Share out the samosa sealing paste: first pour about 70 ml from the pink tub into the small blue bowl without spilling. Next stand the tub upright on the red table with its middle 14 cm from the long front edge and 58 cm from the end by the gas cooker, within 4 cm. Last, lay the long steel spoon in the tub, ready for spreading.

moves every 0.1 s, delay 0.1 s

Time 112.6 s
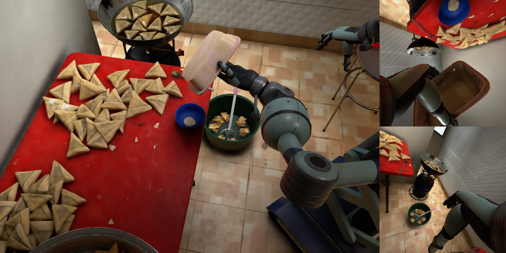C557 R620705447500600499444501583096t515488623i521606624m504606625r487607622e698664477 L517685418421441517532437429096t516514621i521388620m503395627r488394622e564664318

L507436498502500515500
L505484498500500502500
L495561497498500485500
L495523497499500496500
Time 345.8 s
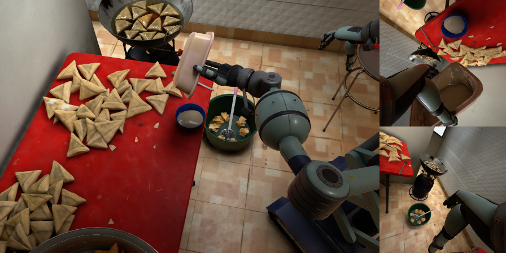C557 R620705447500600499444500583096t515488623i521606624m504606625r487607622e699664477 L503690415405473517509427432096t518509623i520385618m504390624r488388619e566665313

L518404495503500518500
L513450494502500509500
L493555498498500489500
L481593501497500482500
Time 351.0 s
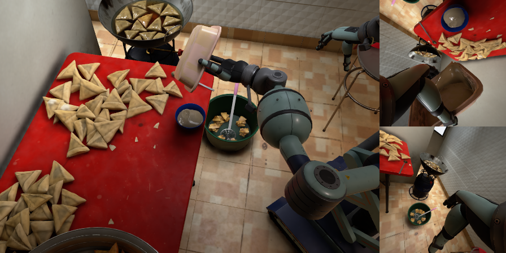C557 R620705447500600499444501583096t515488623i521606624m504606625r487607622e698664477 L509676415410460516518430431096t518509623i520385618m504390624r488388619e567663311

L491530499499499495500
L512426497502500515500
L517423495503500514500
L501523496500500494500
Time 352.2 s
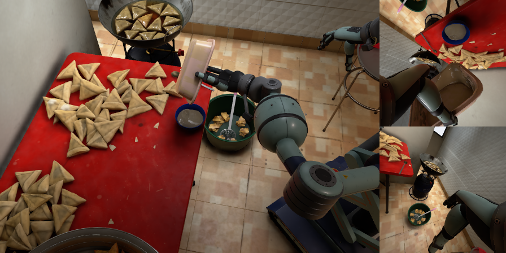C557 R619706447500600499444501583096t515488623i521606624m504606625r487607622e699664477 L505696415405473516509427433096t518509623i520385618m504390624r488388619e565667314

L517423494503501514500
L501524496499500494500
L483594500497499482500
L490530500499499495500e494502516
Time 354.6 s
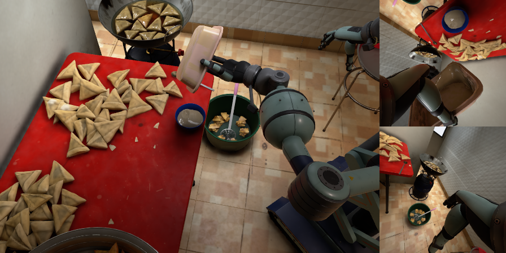C557 R620705447500600500444500583096t515488623i521606624m504606625r487607622e699663477 L508683415408465517515428432096t518509623i520385618m504390624r488388619e566664312

L511426497502500514500e506482501
L517423494e506482501
L501524495500500495500e495500515
L483593500497499482500e488510526
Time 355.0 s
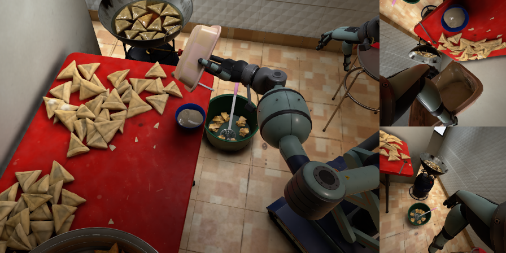C557 R620705447500600499444501583096t515488623i521606624m504606625r487607622e698663477 L509676415410461517518430431096t518509623i520385618m504390624r488388619e567663311

L491530500499499495500
L512424497502500515500
L517423494
L500524496499500494500
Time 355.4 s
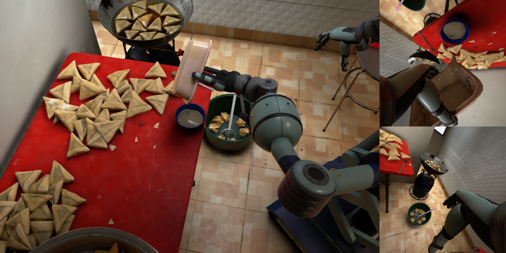C557 R618706448501600499444501583096t515488623i521606624m504606625r487607622e698664477 L506684416408465516516428432096t518509623i520385618m504390624r488388619e566664312

L482603500497500480500
L483585501497500484500
L496531498499500494500
hold
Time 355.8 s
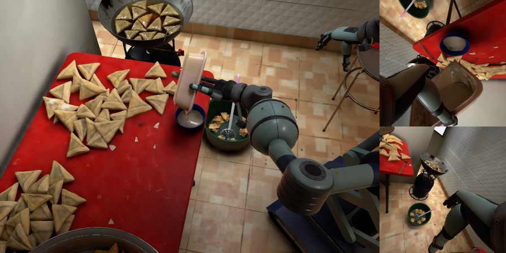C557 R618707448501600499444501583096t515488623i521606624m504606625r487607622e699664477 L502706416404479517505425434096t518509623i520385618m504390624r488388619e564667315

hold
hold
hold
L501499499
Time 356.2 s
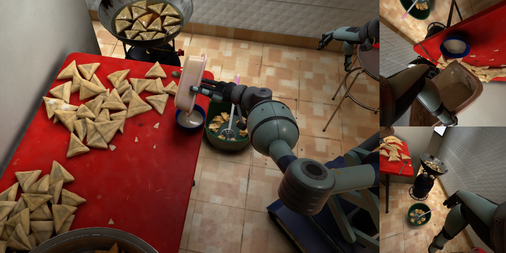C557 R619706447500600499444501583096t515488623i521606624m504606625r487607622e699664477 L503706415404479517504426433096t518509623i520385618m504390624r488388619e564667315

L501498498
L498500498
hold
hold
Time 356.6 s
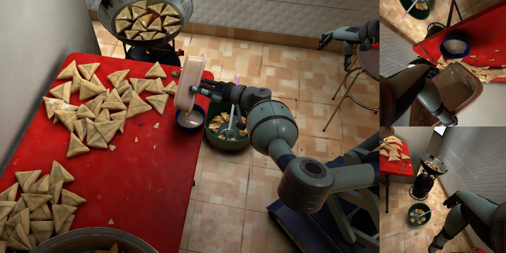C557 R619706447500600499444501583096t515488623i521606624m504606625r487607622e699664477 L503706416404479517504426433096t518509623i520385618m504390624r488388619e564667316

hold
hold
hold
hold
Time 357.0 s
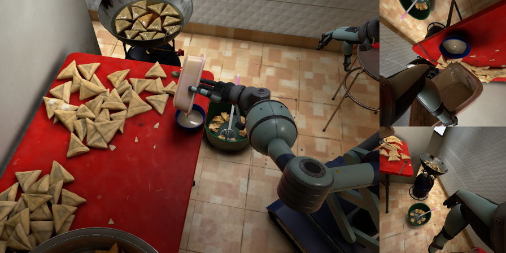C557 R619706447500600499444501583096t515488623i521606624m504606625r487607622e699664477 L503706416404479517504426433096t518509623i520385618m504390624r488388619e564667316

hold
hold
hold
hold
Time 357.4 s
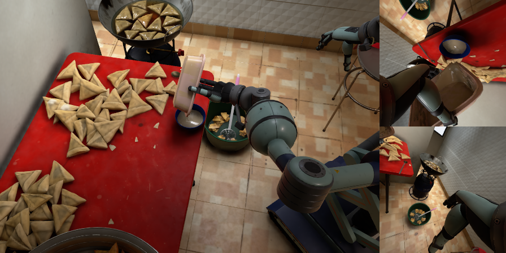C557 R619706447500600499444501583096t515488623i521606624m504606625r487607622e699664477 L503707416404479517504426433096t518509623i520385618m504390624r488388619e564667316

hold
hold
L507500497501500507500
L513493497502500514500
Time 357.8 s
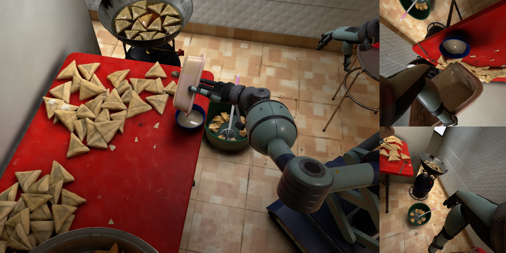C557 R619706447500600499444501583096t515488623i521606624m504606625r487607622e699664477 L503707416404479517504426433096t518509623i520385618m504390624r488388619e564667316

L517447497503500520500e500497502
L519393496504500525500
L513424495
L498526497499500495500
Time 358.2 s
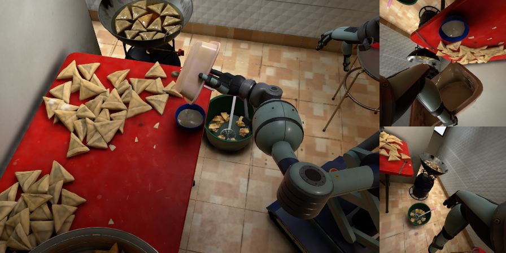C557 R619706447500600499444501583096t515488623i521606624m504606625r487607622e699664477 L509685416413454516523432431096t518509623i520385618m504390624r488388619e565668312

L486592500497500482500
L494528499499499495500
L510426496502500515500e505483500
L514425495502500514500e505484499
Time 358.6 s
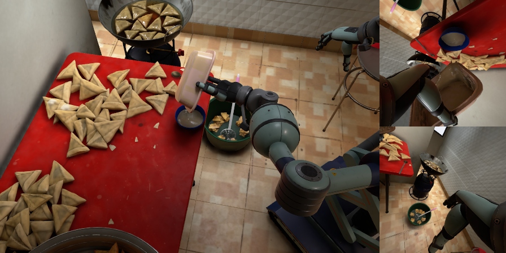C557 R618706448501600499444501583096t515488623i521606624m504606625r487607622e699664477 L506698416409461516518429432096t518509623i520385618m504390624r488388619e564669315

L500524496499500494500e495499516
L486592500497500482500e489508528
L492529499499500495500e496497516
L510425497502500515500e505483500
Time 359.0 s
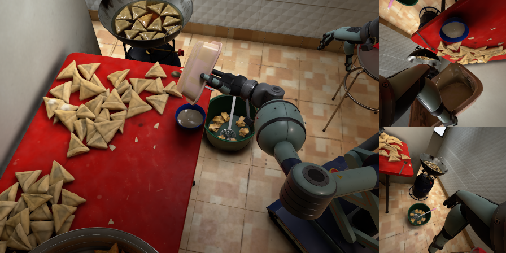C557 R619706447500600499444501583096t515488623i521606624m504606625r487607622e699664477 L507697415409462516518429432096t518509623i520385618m504390624r488388619e563669315

L515424495503500514500e505482501
L500525496500499494500e495497517
L485594500497500482500
L492529500498500495500
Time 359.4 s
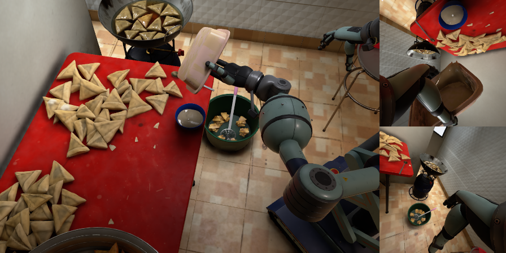C557 R620705447500600500444500583096t515488623i521606624m504606625r487607622e699664477 L510684415412454516523432430096t518509623i520385618m504390624r488388619e565668313

L511425497502500514500
L515424494
L500524495499500495500
L485594500497500482500
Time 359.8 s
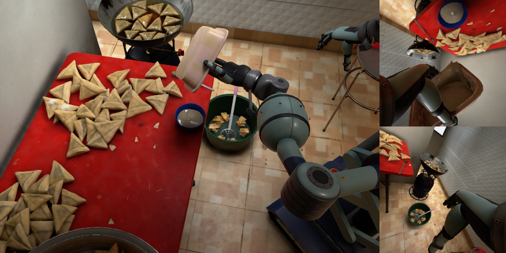C557 R620705447500600499444501583096t515488623i521606624m504606625r487607622e698664477 L511677415415450515526434430096t518509623i520385618m504390624r488388619e565666312

L492530500499499495500e494501516
L511425497502500515500
L515424494502500514500
L500525495499500494500
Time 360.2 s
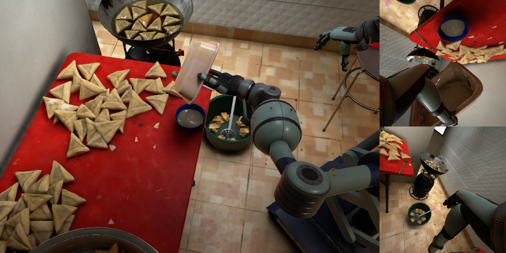C557 R618706448501600499444501583096t515488623i521606624m504606625r487607622e698663477 L508685416413453516524432431096t518509623i520385618m504390624r488388619e565668312

L485594501497500482500
L492531500499499495500
L511425497502500514500
L515424494e505484499
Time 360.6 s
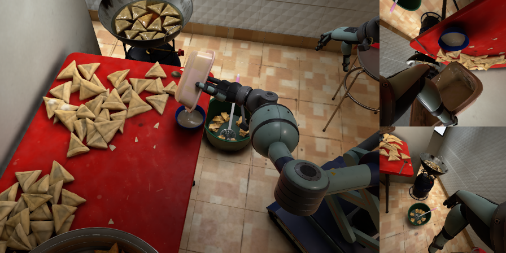C557 R618707448501600499444501583096t515488623i521606624m504606625r487607622e698664477 L506698416409461516518429432096t518509623i520385618m504390624r488388619e563669315

L500524495499500494500e495501516
L484595500497500482500
L492530500499499495500
L511424497502500515500
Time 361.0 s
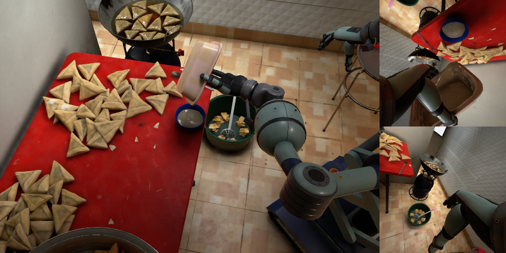C557 R619706447500600499444501583096t515488623i521606624m504606625r487607622e699664477 L507698415409462516517429432096t518509623i520385618m504390624r488388619e563669315

L516424494
L500525495499500494500
L484594500497499482500e488509529
L492529500499499495500e494502516
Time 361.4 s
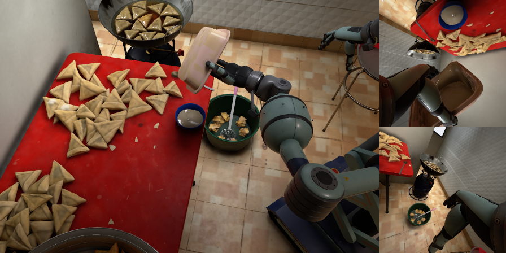C557 R620705447500600500444500583096t515488623i521606624m504606625r487607622e699663477 L510684415412454516523432430096t518509623i520385618m504390624r488388619e565667313

L511425497502500515500
L515424495
L500525495499500494500
L485594500497500481500
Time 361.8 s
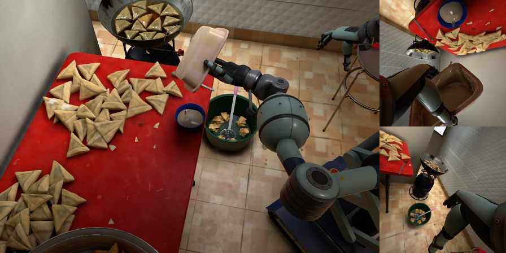C557 R620705447500600499444501583096t515488623i521606624m504606625r487607622e698663477 L511677415415449515527434430096t518509623i520385618m504390624r488388619e565666312

L492530500499500495500
L511425497502500515500
L515424494
L500525496499500494500e495500516
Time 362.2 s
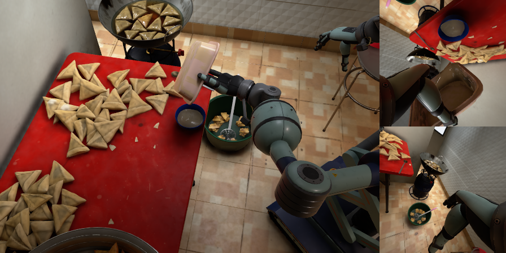C557 R618706448501600499444501583096t515488623i521606624m504606625r487607622e698664477 L508685416413453516524432431096t518509623i520385618m504390624r488388619e565667313

L485594501497500481500e488511528
L492531499499499495500e495500516
L511424497502500515500e505483500
L515424494e505483500
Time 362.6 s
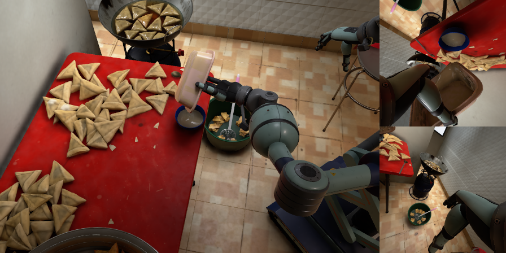C557 R618707448501600499444501583096t515488623i521606624m504606625r487607622e699664477 L506698416409461516518429432096t518509623i520385618m504390624r488388619e563669315

L500524495500500494500e496496517
L484595500497500482500e489507529
L492529500498499495500e495498517
L511425497502500515500
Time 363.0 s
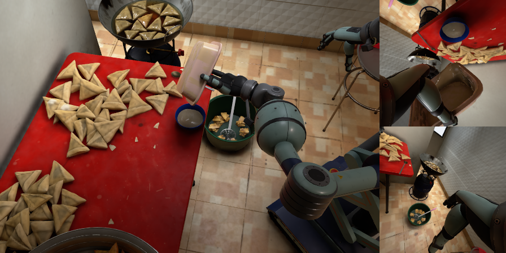C557 R619706447500600499444501583096t515488623i521606624m504606625r487607622e699664477 L507698415409462516517429431096t518509623i520385618m504390624r488388619e563669315

L516424494503500514500
L500524495499500494500
L484593501497500482500
L492529500499499495500
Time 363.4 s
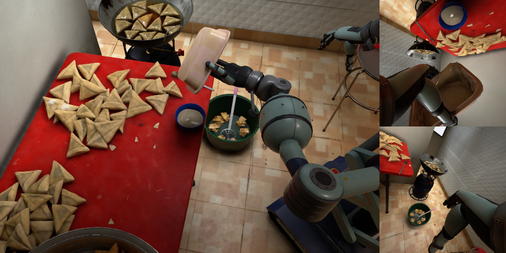C557 R620705447500600500444500583096t515488623i521606624m504606625r487607622e699663477 L510684415412455516523432431096t518509623i520385618m504390624r488388619e565667313

L511426497502500515500e506482499
L515424494502500514500e505484499
L500525495499500494500e495500516
L485593500497500482500e489507528
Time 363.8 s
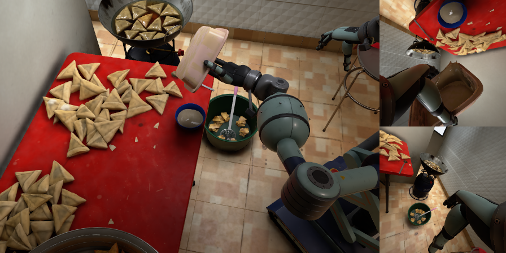C557 R620705447500600499444501583096t515488623i521606624m504606625r487607622e698664477 L511677415415450516527434430096t518509623i520385618m504390624r488388619e565666312

L492530500499500495500e496497516
L511424497502500515500e505483500
L515424494503500513500e505483500
L500525495500499494500e495497517
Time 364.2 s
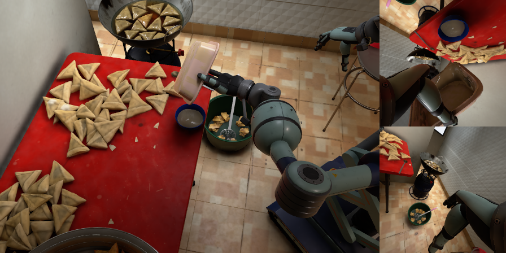C557 R618706448501600499444501583096t515488623i521606624m504606625r487607622e698664477 L508685416413453516524432431096t518509623i520385618m504390624r488388619e565667312

L483603501497500480500e488509531
L485585502497500484500e490506528
L497531499
hold
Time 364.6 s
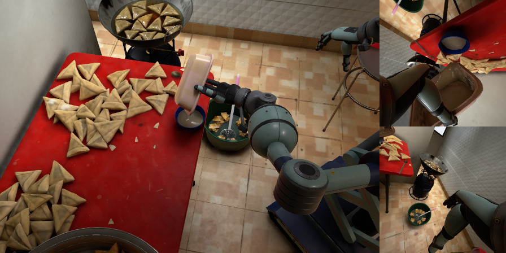C557 R618707448501600499444501583096t515488623i521606624m504606625r487607622e699664477 L505707416407467516513428432096t518509623i520385618m504390624r488388619e563670317

hold
hold
hold
hold
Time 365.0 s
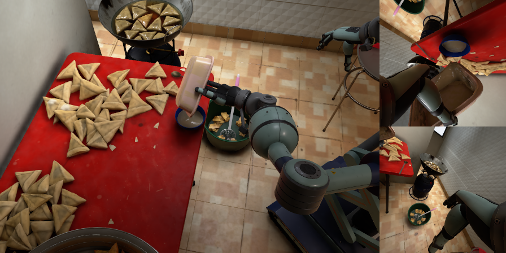C557 R619706447500600499444501583096t515488623i521606624m504606625r487607622e699664477 L506707416407468516513428432096t518509623i520385618m504390624r488388619e563670317

hold
hold
hold
hold
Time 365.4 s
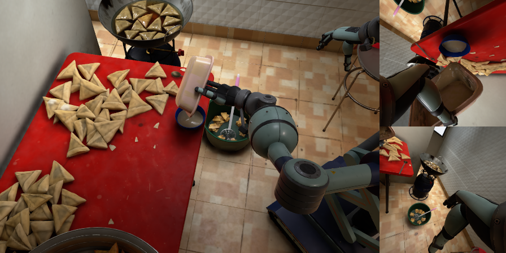C557 R619706447500600499444501583096t515488623i521606624m504606625r487607622e699664477 L506707416407468517513428432096t518509623i520385618m504390624r488388619e563670317

hold
hold
hold
hold
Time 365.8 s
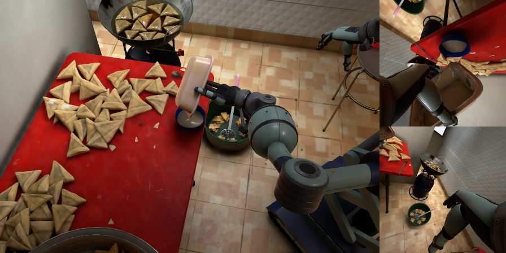C557 R619706447500600499444501583096t515488623i521606624m504606625r487607622e699664477 L506707416407468517513428432096t518509623i520385618m504390624r488388619e563670317

hold
hold
hold
hold
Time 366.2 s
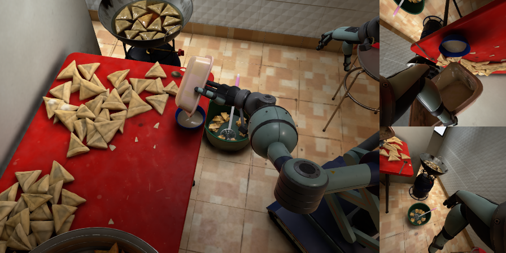C557 R619706447500600499444501583096t515488623i521606624m504606625r487607622e699664477 L506707416407468517513428432096t518509623i520385618m504390624r488388619e563670317

hold
hold
hold
hold
